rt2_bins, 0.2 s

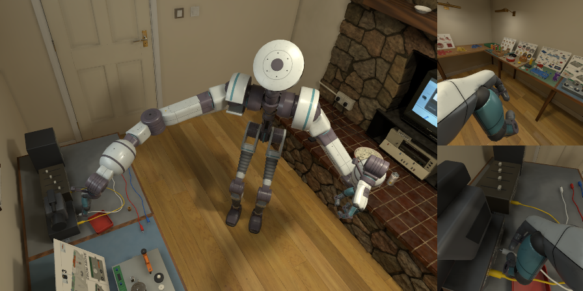R 823 -775 815, 53 -4 -85, -70 -59 -41, 0, tips 25 42 133, 27 69 135, 9 56 80. L 602 408 1117, 16 -55 -82, -96 -27 0, 14, tips 24 -34 133, 26 -83 135, 8 -54 93. Base. Camera 1554 66 2218, -72 -16 -68, -29 96 7

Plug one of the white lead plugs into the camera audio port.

0 130 127 128 128 128 128 254 128 128 128 128 128 128 128 127 129 128 128 128 128 128 128 225 128 128 128 128 128 128 128 128 128 128 128 128
